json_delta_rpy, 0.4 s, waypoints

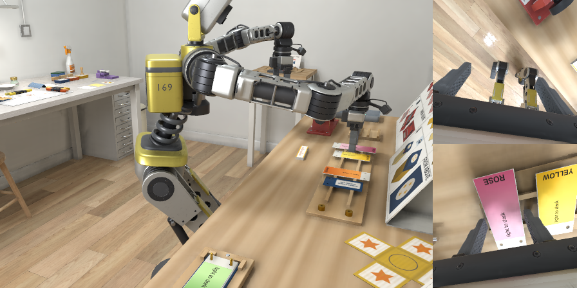R 537 -142 27, 1 0 -100, -55 -83 0, 63. L 375 150 167, 0 0 -100, 0 -100 0, 110. Base. Camera -98 -1232 435, 15 93 -33, 99 -16 1

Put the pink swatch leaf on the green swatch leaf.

{"right": {"position": {"x": -0.2, "y": 0.0, "z": 0.1}, "rotation": {"roll": -0.3, "pitch": 0.1, "yaw": -0.5}, "grip": 0.47}, "base": {"forward": 0.5, "left": -0.1, "turn_left": 0.0}}
